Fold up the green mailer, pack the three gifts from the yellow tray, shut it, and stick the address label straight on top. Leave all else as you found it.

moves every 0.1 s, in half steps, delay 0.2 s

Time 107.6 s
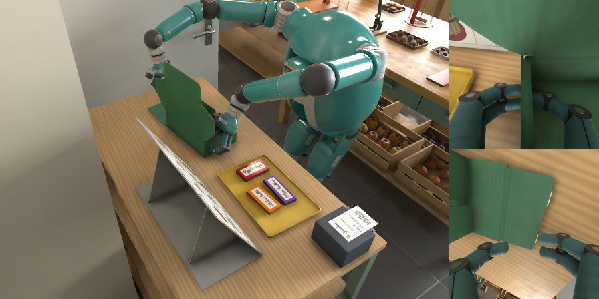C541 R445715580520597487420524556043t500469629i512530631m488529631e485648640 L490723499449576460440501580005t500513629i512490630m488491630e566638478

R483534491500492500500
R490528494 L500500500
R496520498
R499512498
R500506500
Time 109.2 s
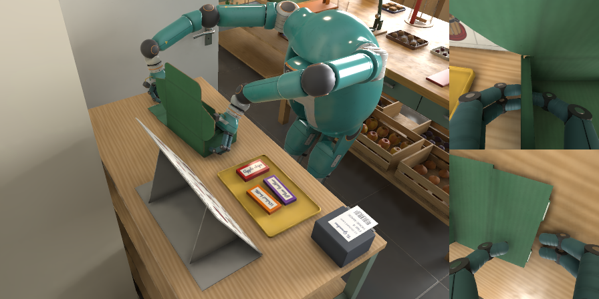C541 R441724578520597488418523552043t500469629i512529630m488529630e485655634 L490723499449576460440501580005t500513629i512490630m488491630e566638478

hold
Ri500502501
R501500497
R502500492499498498500 L497500499
R505500488
R508502486498498497500 L497502499
R509502488495500499500
R507502491485506506500i500499500
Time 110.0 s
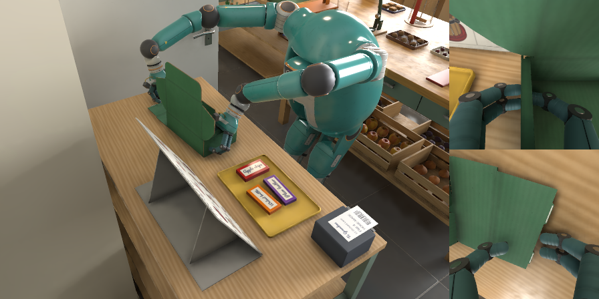C541 R442723577521597487418524551044t500469629i512531631m488530631e485655633 L490722499448576460440501580005t500513629i512490630m488491630e566638478

R503500494478512513500i500497500
R503500494475518517500
R502498492475522517500i500495499 Lt500496498i500506497m500505497
R501498490480528514500i500494499
R499498491487534510500i500493498
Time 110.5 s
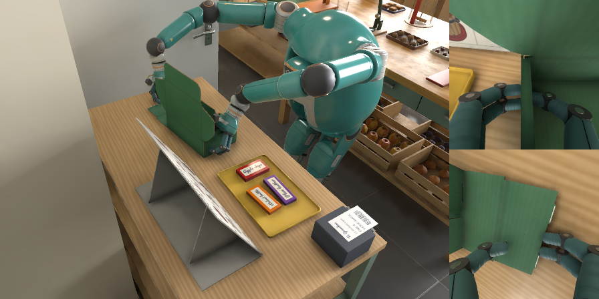C541 R443723575511596473420525555046t500469629i512534631m488530630e485653645 L490723499449576460440501580005t500512629i512490630m488491630e566638478

R497500490494536506500i500493498
R497502490498538501500i500493498m500498501
R495500491501538497500
R494500494499532491500
R495494496493518481500m500496500
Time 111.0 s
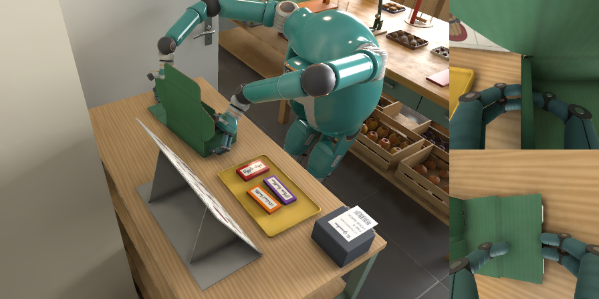C541 R441722573493593463438525574045t500469629i512531631m488532630e487650653 L490723498449576460440501580005t500513629i512490630m488491630e566638478

R498488497488506472500m500495500
R501478495487496466500m500494499
R506470490490488464500
R511468484493480469500i500498499m500493499
R520470479495474475500
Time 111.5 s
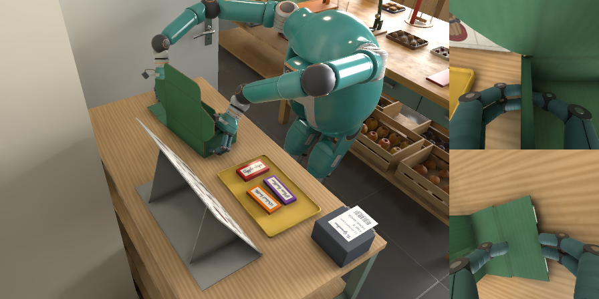C541 R440719573506591459455539580044t500469629i512528630m488533631e486653651 L490723498449576460440501580005t500512629i512490630m488491630e566638478

R528472477498468485500i500498500m500493498
R532474472499468494500
R532482467498480497500m500494498
R531488466i500498503m500495499 L496498509498500504500t500496499
R533494465497496495500i500500504
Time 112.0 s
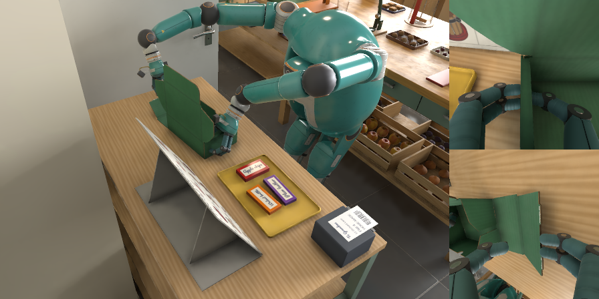C541 R444711570530587461446549568043t500469629i512529628m488530630e485654639 L491723498449576460440501580005t500512629i512489631m488490630e566638477

R529498467493498492500i500503506
R518504480m500500501 L493498509
Ri500509507m500503501 Li500507496
Ri500512508m500504501
Ri500514509m500504501
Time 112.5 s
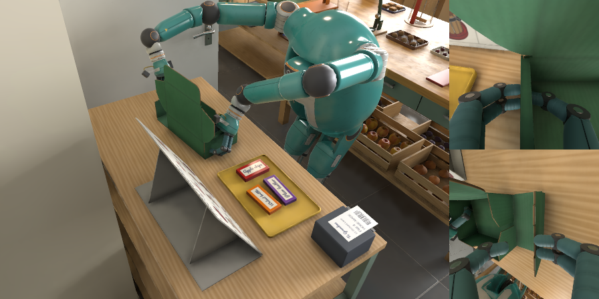C541 R451706563533585459445553565037t500469629i512521626m488525629e485653638 L491723498449576461440501580005t500512630i512489631m488490630e566638477

Ri500516509
Ri500518508
Ri500519508
Ri500520508
Ri500520508
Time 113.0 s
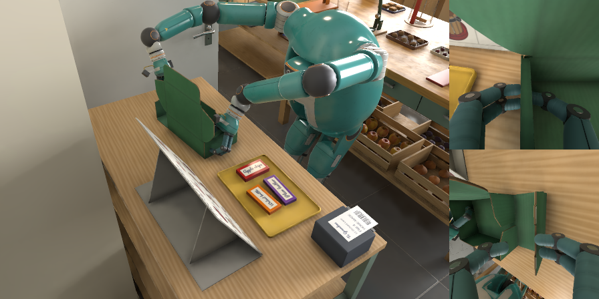C541 R451705563533585458445553564040t500469629i512523628m488529631e485652638 L491723498449576460440501580005t500512630i512489631m488490630e566638478

Ri500520508
Ri500521508
hold
Ri500521508
hold
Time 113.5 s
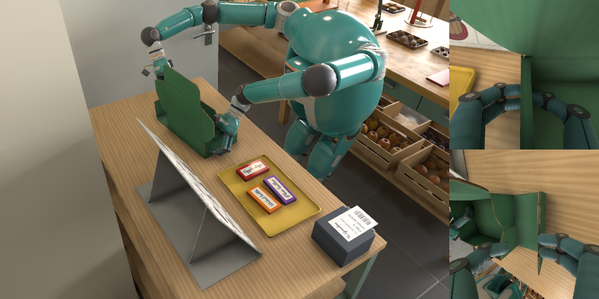C541 R450705563533585459445553565042t500469629i512527629m488529631e485652638 L491723498449576460440501580005t500512630i512489631m488490630e566638478

R500516500499498494500i500521508
R492504507495498491500
R483502515494500490500i500521507
R472512528
R468532537502498499500i500512503m500498499
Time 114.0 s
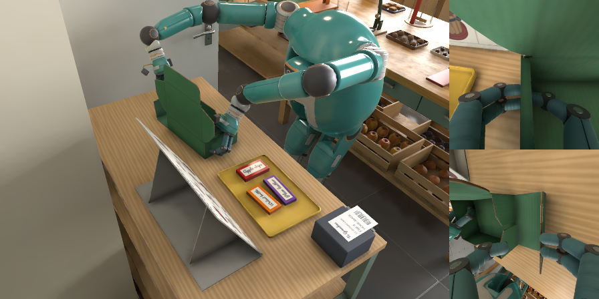C541 R450704564534584458445554564046t500469629i512531632m488533632e485652638 L491723498449576461440501580005t500512630i512489631m488490630e566638478

R468548537506498503500i500501501
R476558530509500507500i500494500
R491564512510500508500i500486497
R508556493510498508500i500484495e501508497
R523536475509500507500t500500501i500486495
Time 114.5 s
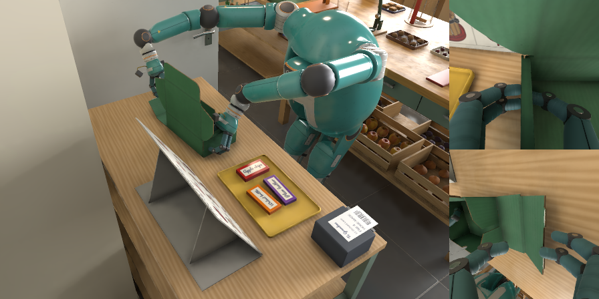C541 R442712572533585460445552565052t500469630i512547636m488529630e485657636 L490722499448576460440501580005t500512630i512490631m488491630e566638478

R532516463i500487495m500501501
R538506454i500484495
R539498452t500500499i500480496
R536480455493496492500t500500499i500475495m500501501 Lt500496497i500507497m500506498
R535458456488494491500i500471494m500501502 Lm500508496
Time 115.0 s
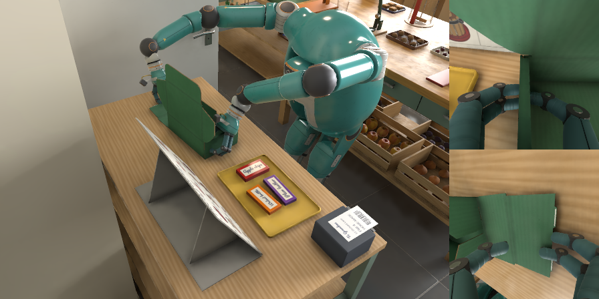C541 R445720569527590466443544570052t500469630i512547632m488529630e485656636 L491723497448576460440501580006t500511630i512488631m488488631e567638477

R536444455483494494500i500468493 L489500520498502501500t500499498i500511495
R541444451482494497500i500467492m500502502
R539462452483494498500i500466492m500506503
R525490471i500470492m500512505
Ri500481493m500515506 Li500510495m500509496
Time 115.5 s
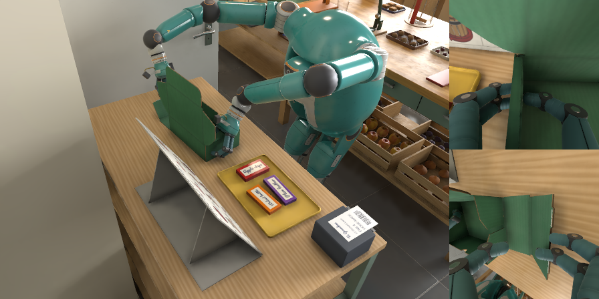C541 R451707562528587460443549566043t500469629i512539629m488521627e485651639 L492723496449576459439502579008t500507626i512482634m488483633e567638477

Ri500507504m500511504 L497500506t500498500i500507496m500507497
Ri500516508m500502500 Lt500497499
Ri500520509m500497499
Ri500517506m500495498
Ri500517506m500494498
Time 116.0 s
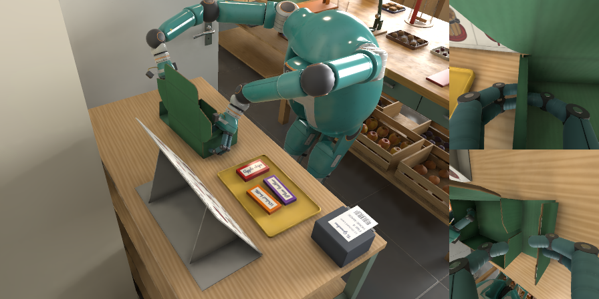C541 R454705558529585456442552563039t500469629i512516625m488535633e485651640 L490722499449576460440502580005t500510627i512487633m488487632e565638478

R500500500500500500500i500517506m500494498 L500500500500500500500
Ri500519506m500492497
R497504499i500518505m500492497
Ri500518505m500490497
Ri500519505m500489497
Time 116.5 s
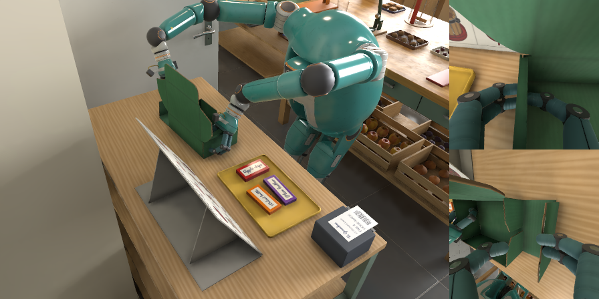C541 R454704558528585456442552563044t500469629i512525629m488535632e485650641 L490722499449576460440502580005t500509627i512487633m488487632e565638478

Ri500519505m500488496 L497502499
R503506494499500498500i500520505m500487496
R508502486m500491497
R510496485496500498500i500498499 L498502501499502503500
Ri500488497m500500501
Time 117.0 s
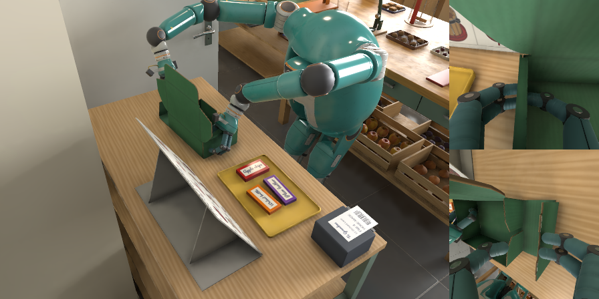C541 R454704558528585456442552563046t500469629i512539633m488526628e485650640 L490723499449576460440502580005t500509627i512487633m488487632e565638478

Ri500486497m500501501 L500502500
Rm500503502 Lt500496498i500505498m500506497
Rm500503502
Rm500504502
Rm500504502
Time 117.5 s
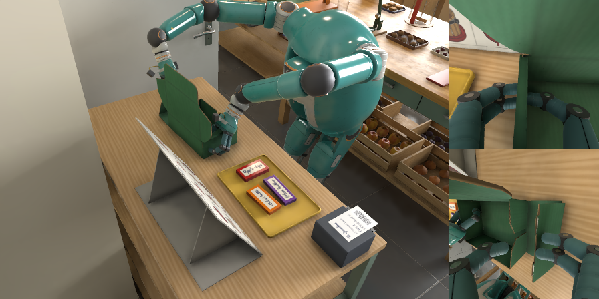C541 R455704556529584455442553562042t500469629i512532631m488525628e485651640 L490722499448576460440501580005t500509627i512487633m488487632e565638478

Rm500504502
hold
R498510513503504501500 L500504500
R496524533504510500500 L500506500
R493540539506510499500m500500499 L500510500
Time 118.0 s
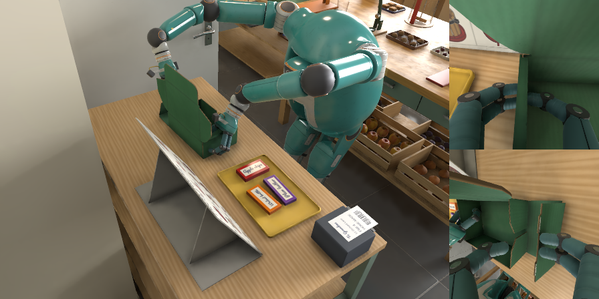C541 R455704556529584455443553562044t500469629i512530631m488530631e485651640 L490722499448576460440502580005t500509627i512487633m488487633e565638478

R489550529508506498500 L500512500
R489554513511502496500 L500514500
R494550501511500496500 L500516500
R501542495511500498500
R502530492508500502500 L502516499
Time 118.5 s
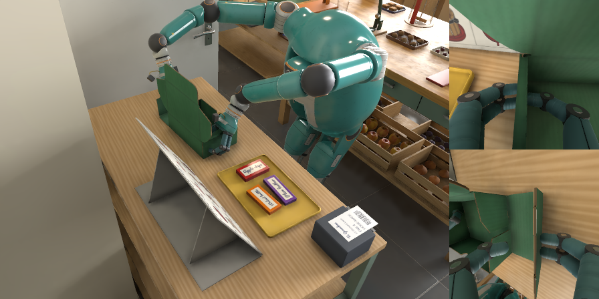C541 R453714564528587459447550569044t500469629i512530631m488530630e485654643 L490723499448576460440501580005t500509627i512487633m488487633e565638478

R502512492i500499500
R503494494m500499500
R503478494497500499500 Lt500498500i500508495m500508495
R504468491493500500500
R507460489488500500500
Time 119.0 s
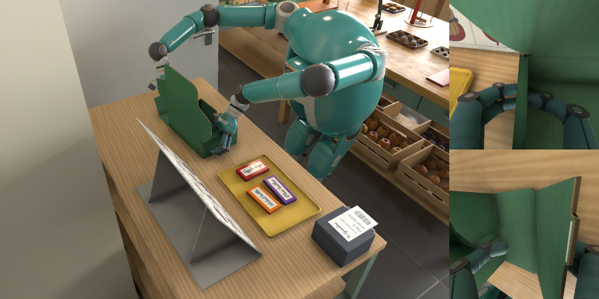C541 R454720563528589464447546572044t500469629i512530631m488531630e485656639 L490723499448576460440501580005t500509626i512487633m488487632e565638478

R511454484487500501500 L500516500
R510462485491498501500m500498500
R506482490
R501496495497500499500i500497499
hold
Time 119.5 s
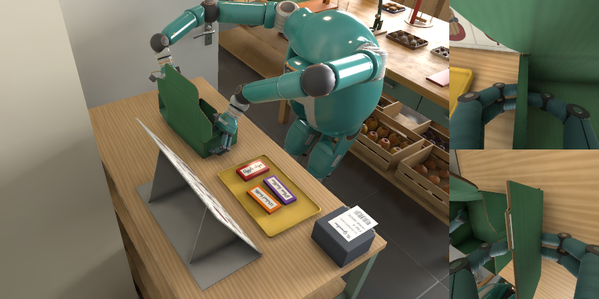C541 R456710560528586457447551568045t500469629i512531631m488531630e485653643 L490723499449576460440501580005t500510627i512487632m488488632e566638478

hold
R501496495m500498500
R509478481497498502500
R519460466493498504500i500497499m500497500e501476497
R526454457492498507500
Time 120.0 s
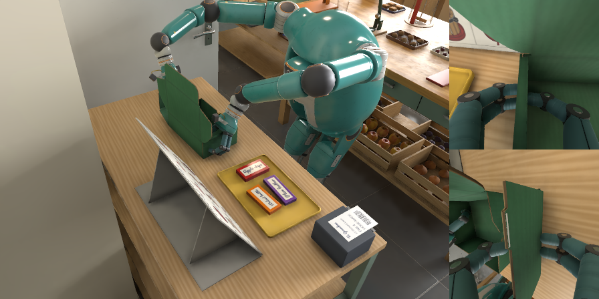C541 R456710560528585456447552567044t500469629i512531631m488530631e485653644 L490723499449576460440501580005t500510627i512487632m488488632e565638478

R532460456496500509500
R535472454500500512500i500500501
R536482451501502513500i500501501
R535492449504502514500i500502501
R534500452507502517500m500499500
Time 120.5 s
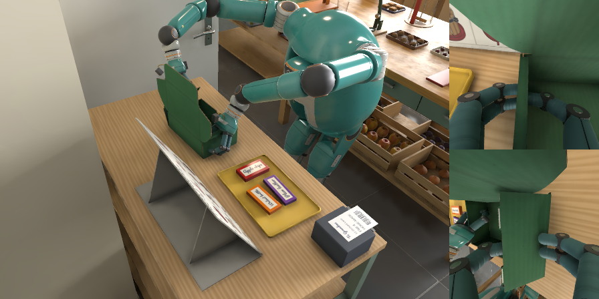C541 R464699549522586453442550565043t500469629i512528630m488529631e486646642 L490723499449576460440501580005t500510627i512488632m488488632e565638478

R531508454510504517500
R531514454512504516500
R520518467515504514500
R513516479514504512500e508478458
R506512490509504507500
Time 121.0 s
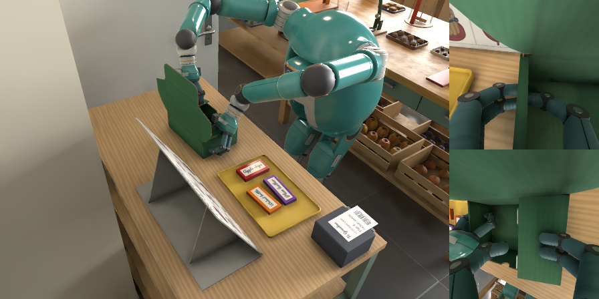C541 R473700537507591460438536570043t500469629i512530631m488529630e486640632 L490723499449576460440501580005t500510627i512488632m488488632e565638478

R500504496m500500501
hold
Rm500501501
R497498502
R488480514495498496500m500502501 L500510500
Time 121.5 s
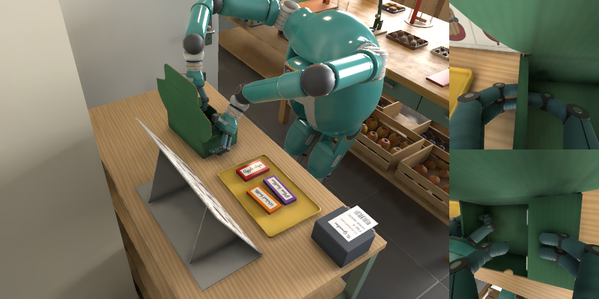C541 R475702534501594466438527573043t500469629i512530631m488528630e488638626 L490723499449576460440501580005t500510627i512488632m488488632e565638478

R477456528491498493500 L500506500
R468440540491498493500m500502501
R464434545m500502500
R463440547500500500500
R465452546505502504500m500500499
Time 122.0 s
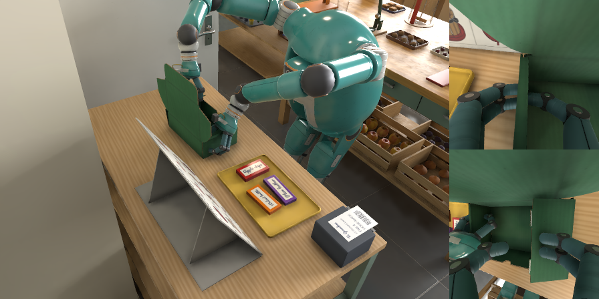C541 R471693540505592462438533571044t500469629i512530631m488530631e487636633 L490723499449576460440501580005t500510627i512488632m488488632e565638478

R472466535508502505500
R477484528506500503500
R461510537494498501500
R438530553478496499500
R427542561472494496500
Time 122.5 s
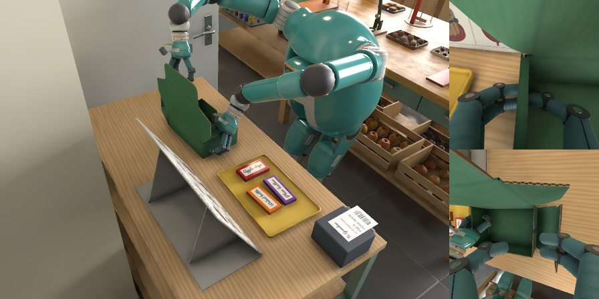C541 R462682551502594465437529572044t500469629i512530631m488530631e488631640 L490723499448576460440501580005t500510627i512488632m488488632e565638478

R427542561472492496500e500546556
R430546555475494501500
R433552551478496506500
R441564537483498510500
R453574523487498513500
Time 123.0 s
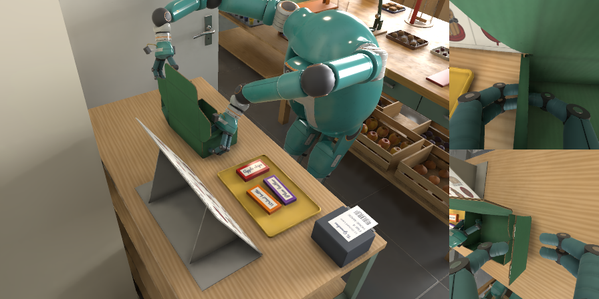C541 R444691565506583445434544561044t500469629i512530631m488530631e488643655 L490723499448576460440501580005t500510627i512488632m488488632e565638478

R478570502492498510500
R497558488496500505500
R502534487
R501514495
hold
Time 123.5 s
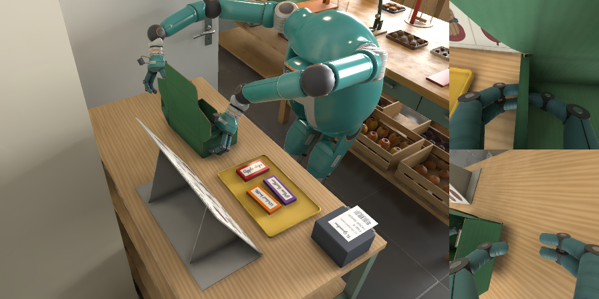C541 R434708570500577436430545555044t500469629i512530631m488530631e488655658 L490723499448576460440501580005t500510627i512488632m488488632e565638478

hold
R518482480499504503500
R537464460498506504500
R545458446
R543468442e498470480
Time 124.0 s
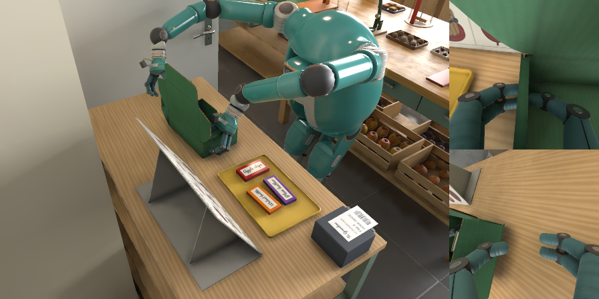C541 R437707566498577436430545556044t500469629i512530631m488530631e488654658 L490723499448576460440501580005t500510627i512488632m488488632e565638478

R542482441500500500500
R542490438498500504500
R544506437498500504500
R542512438498500504500
R539522447501502506500
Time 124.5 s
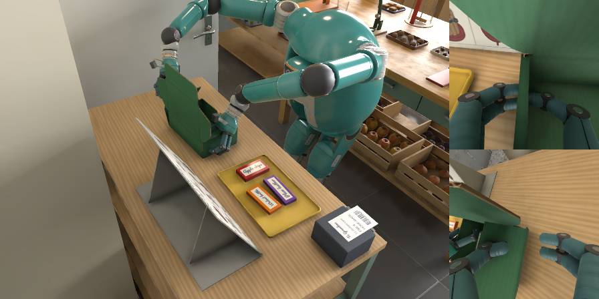C541 R449701550496576435430544556044t500469629i512530631m488530631e487648654 L490723499448576460440501580005t500510627i512488632m488488632e565638478

R531528458503504510500
R520526474510510513500
R512524488517514518500t500500501
R505518497523518519500e503456461
R504520500526520520500 Lt500496498i500506497m500506497
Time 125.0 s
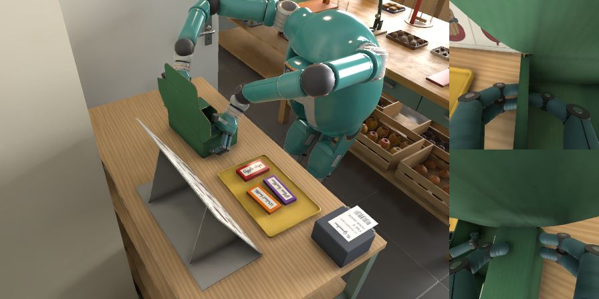C541 R457706540488577437429538560043t500469629i512530631m488530631e486645645 L490723499448576460440501580005t500510627i512488632m488488632e565638478

R503518501524520521500
R503516501521518520500t500499501
R502512499520516518500
R500508496518516515500
R500502496510510508500
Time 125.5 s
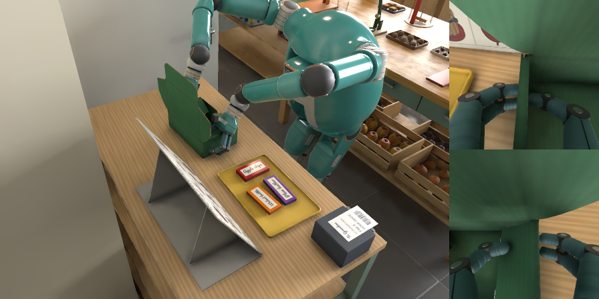C541 R458711540463584460437509577044t500469630i512530631m488530631e487637634 L490723499448576460440501580005t500510627i512488632m488488632e565638478

hold
Rm500499500
hold
R499502498t500501500i500495500m500496500
R497510499502500499500t500504499i500497499m500498499
R496520500503500498500t500509497i500494498m500494498
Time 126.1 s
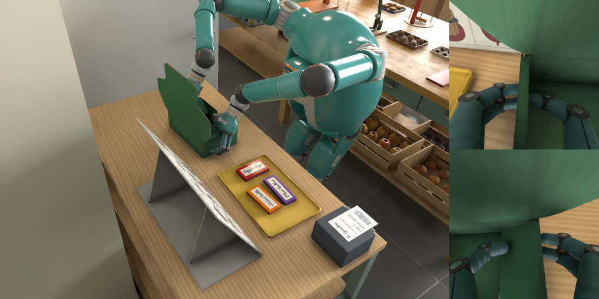C541 R458712539457584467441501581045t500468630i512530631m488530631e488636628 L490723499448576460440501580005t500510627i512488632m488488632e565638478

R496524500504500495500t500514495i500491496m500491497
R495522503t500513495i500490496m500490497
R495520503502500496500t500510497i500490497m500490497
R497518502502500496500i500491498m500491498
R497514499t500504500i500493499m500493499
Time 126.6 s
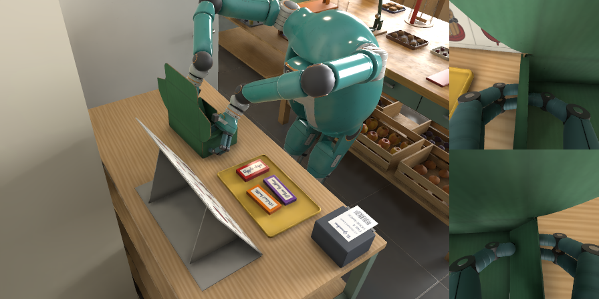C541 R457716540458586470442500581026t500480626i512523628m488523628e487638627 L490723499448576460440501580005t500510627i512488632m488488632e565638478

R496518500t500505500i500493500m500493499
R494520501t500505500i500493500m500493499
R494520501502500499500t500506500i500492500m500492499
R494520501t500506500i500492499
R494518501t500507499m500493499
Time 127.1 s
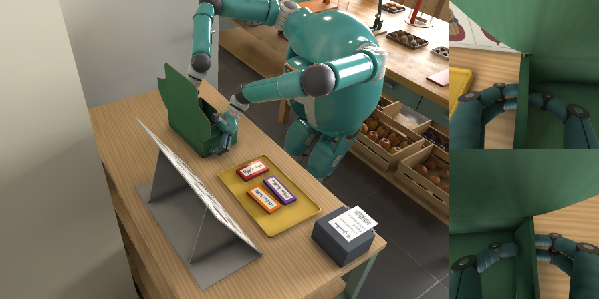C541 R456718541460586470442501581017t500484626i512518628m488518627e487640627 L490723499448576460440501580005t500510627i512488632m488488632e565638478

R494516501i500493498m500493499
R494516501t500507498m500493499
R494522501t500507498i500493499
R496526500500500500500t500507498m500494499
R497520502495500508500t500507498i500494499m500494499
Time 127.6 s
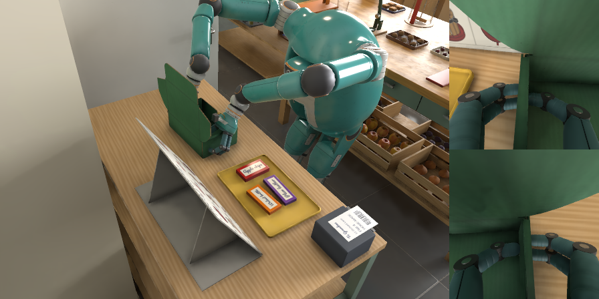C541 R455719542460587470442501581010t500487626i512514627m488514627e487641627 L490723499448576460440501580005t500510627i512488632m488488632e565638478

R498512501490500515500
R498512501486500520500t500507498i500493498m500493499e498510513
R497514499484500521500e496516514
R499518498489500513500
R502524499493500509500t500508496i500492497m500492498
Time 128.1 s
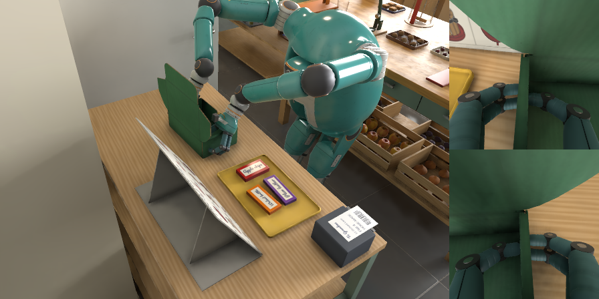C541 R454721542450579464442500581007t500489626i512512628m488513627e486643629 L490723499448576460440501580005t500510627i512488632m488488632e565638478

R502526499495498508500t500508496
Ri500491497
hold
hold
R502530499491498505500t500506497i500493497m500493498
R502534499490500503500t500505498i500494498m500494499
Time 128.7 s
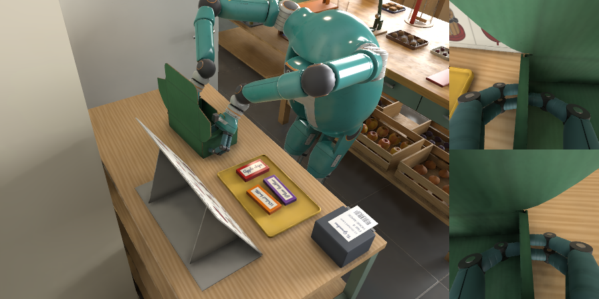C541 R454721542449577463442500581005t500491627i512512629m488513628e486643629 L490723499448576460440501580005t500510627i512488632m488488632e565638478

R503538498491500505500t500504498m500495499
R502542499492498507500t500503499i500495499
Rt500502499m500495499
R502536499i500495499
R502528499m500495499
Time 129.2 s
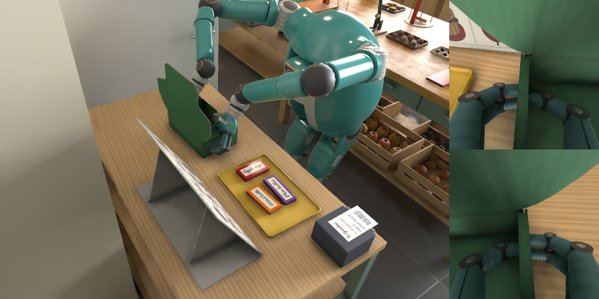C541 R454721541450577462442503582005t500491627i512513629m488513629e486643630 L490723499448576460440501580005t500510627i512488632m488488632e565638478

R502518499t500501500
R502508499494498506500
R502500499i500496499
R501500497494498506500m500496499
hold
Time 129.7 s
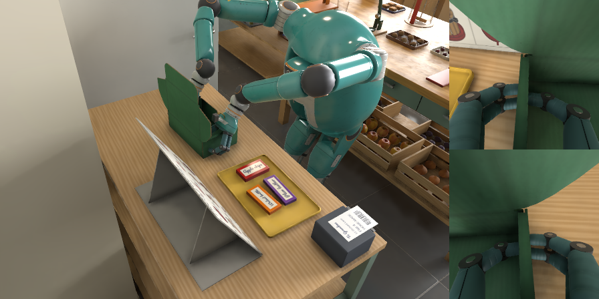C541 R454721541450578462442503582005t500491627i512513630m488513630e486643630 L490723499449576460440501580005t500510627i512488632m488488632e565638478

hold
hold
R505502497497502502500 L497506495498504501500
R509502499498506501500t500503498i500495498m500495498 L496506489498508501500
R512502497499510503500 L493506483499512503500
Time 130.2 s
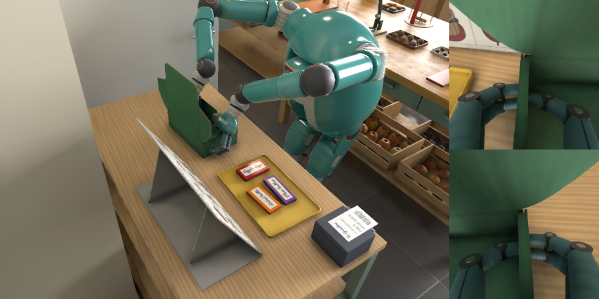C541 R454721542449576461442503581006t500490628i512513630m488513630e486644631 L490723499448576460441501580005t500510627i512488632m488488632e565638478

R512502497498512504500 L493508483499512503500
R512502497497512502500 L491508484498512501500
R511504498498510501500 L493508488498510501500
R506504499 L495508491498506501500
hold
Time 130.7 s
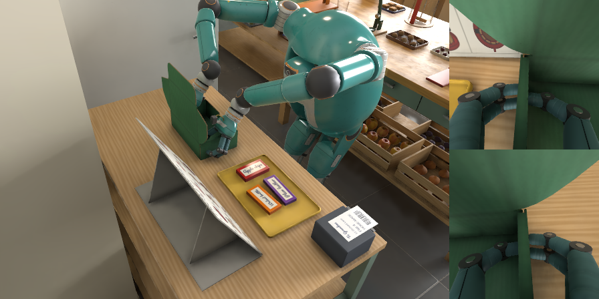C541 R457721542445576466451503587006t500490628i512513630m488513630e486644629 L488723496444576466449501586005t500510627i512488632m488488632e568638475

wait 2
R502502499t500502499i500497499m500498499 L498506497t500498499i500503498m500503498
R502500499t500500501i500499500m500499500 L498504497t500501500i500501500m500501500
Rt500498500i500502500m500501500 Lt500502500i500498500m500498500
R501500497t500497500i500503500m500503500 L498502497t500503500i500497500m500497500
R499498498t500496499i500504499m500504499 Lt500504500i500496499m500496499
R500494500500500500500t500491500i500508499m500508499 L501496497500500500500t500508501i500492499m500492499
